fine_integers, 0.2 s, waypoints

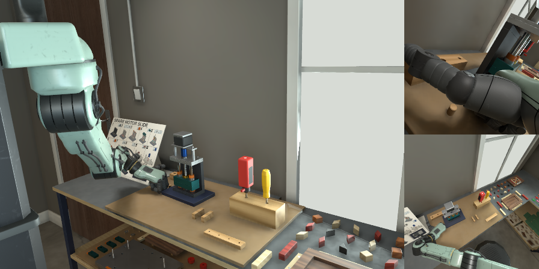R 602 400 -11, 24 -10 -96, 43 -88 20, 0, tips 143 32 63, 27 51 77, 7 47 76, -13 44 67. Base. Camera -235 -785 641, 66 71 -26, 72 -69 -6
60178,39984,-1071,28845,6863,3200,0,14316,3155,6302,2716,5065,7697,736,4746,7636,-1346,4367,6697,0,0,0

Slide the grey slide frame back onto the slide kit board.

60497,38066,-1104,28918,6932,3193,0,14319,3147,6294,2726,5051,7729,741,4838,7818,-1347,4522,7036,-7,0,8
